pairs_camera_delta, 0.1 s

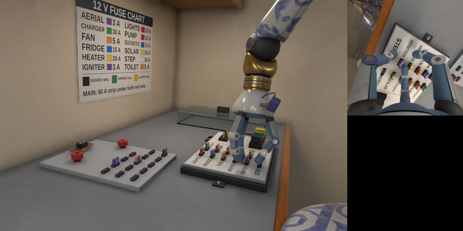R 165 91 582, -16 99 -1, -91 -14 39, 37, tips 0 -27 146, 23 13 147, -23 13 146. Base. Camera 254, 5 -98 -21

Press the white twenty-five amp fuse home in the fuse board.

position x=+1 y=+0 z=+2 thumb thumb_x=+0 thumb_y=+0 thumb_z=+0 index index_x=+0 index_y=+1 index_z=+0 middle middle_x=+0 middle_y=+1 middle_z=+0 | base forward=+0 left=+0 turn_left=+0.0
